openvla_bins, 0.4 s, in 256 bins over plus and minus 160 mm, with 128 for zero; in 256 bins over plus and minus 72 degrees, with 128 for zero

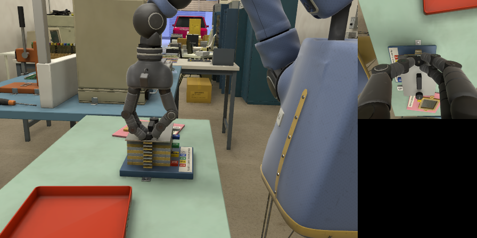R -73 29 792, -3 96 29, -99 -6 11, 11, tips 0 -17 174, 15 17 177, -15 17 177. Base. Camera 379, 3 -96 -29

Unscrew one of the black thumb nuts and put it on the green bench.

128 127 128 128 126 127 29 128 112 134 128 141 133 128 139 132 128 128 128
